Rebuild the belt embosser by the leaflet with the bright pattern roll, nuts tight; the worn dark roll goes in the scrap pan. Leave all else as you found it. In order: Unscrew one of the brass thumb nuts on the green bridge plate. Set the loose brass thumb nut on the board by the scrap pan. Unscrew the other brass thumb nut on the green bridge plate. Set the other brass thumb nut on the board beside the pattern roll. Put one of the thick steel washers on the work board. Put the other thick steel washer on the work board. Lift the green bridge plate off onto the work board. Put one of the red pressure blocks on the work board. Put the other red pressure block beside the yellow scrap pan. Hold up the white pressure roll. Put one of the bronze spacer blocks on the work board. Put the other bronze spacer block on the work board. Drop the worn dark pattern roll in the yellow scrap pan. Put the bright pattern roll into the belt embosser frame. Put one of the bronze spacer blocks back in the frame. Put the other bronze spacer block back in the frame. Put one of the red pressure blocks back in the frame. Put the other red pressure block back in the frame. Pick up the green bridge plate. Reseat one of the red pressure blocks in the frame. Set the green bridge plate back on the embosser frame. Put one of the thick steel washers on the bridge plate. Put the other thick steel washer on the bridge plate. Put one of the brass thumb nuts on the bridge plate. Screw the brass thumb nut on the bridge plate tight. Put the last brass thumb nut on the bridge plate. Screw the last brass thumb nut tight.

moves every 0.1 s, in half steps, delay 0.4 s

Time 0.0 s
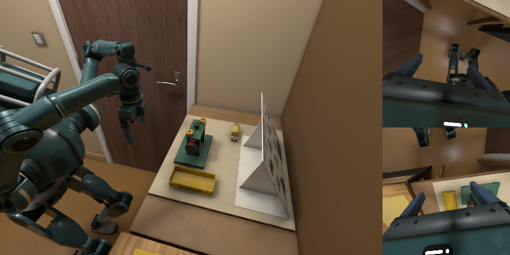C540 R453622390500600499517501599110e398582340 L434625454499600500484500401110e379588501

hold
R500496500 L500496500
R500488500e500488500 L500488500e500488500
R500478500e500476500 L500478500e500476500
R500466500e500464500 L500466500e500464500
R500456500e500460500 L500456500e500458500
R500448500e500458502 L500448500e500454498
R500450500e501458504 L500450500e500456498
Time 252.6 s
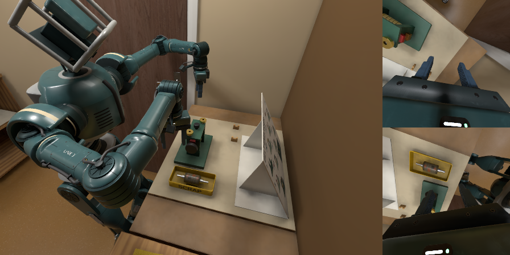C540 R486629378501600501404501472060e464584305 L511630474500600500490500599060e460587528

hold
hold
hold
hold
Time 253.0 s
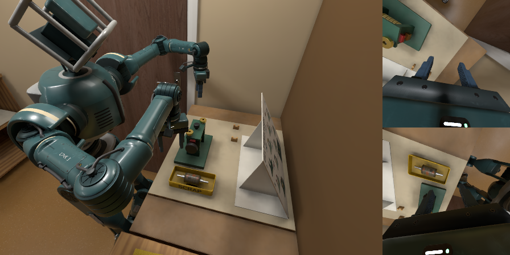C540 R486629376500600501404500471060e463584304 L511630475500600500490500599060e460587528

hold
hold
hold
hold
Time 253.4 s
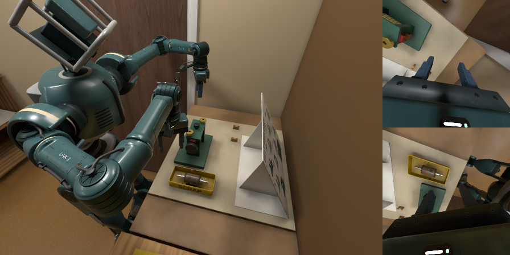C540 R486629376500600500404500471060e463584304 L511630474500600500490500599060e460587528

hold
hold
hold
hold
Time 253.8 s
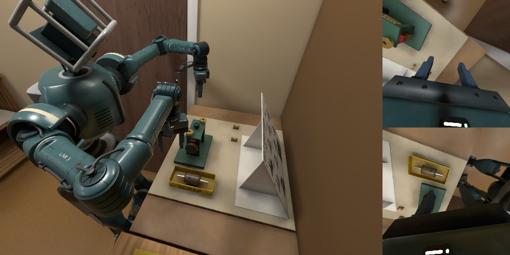C540 R486629376500600500404500471060e463584304 L511630474500600500490500599060e460587528

done
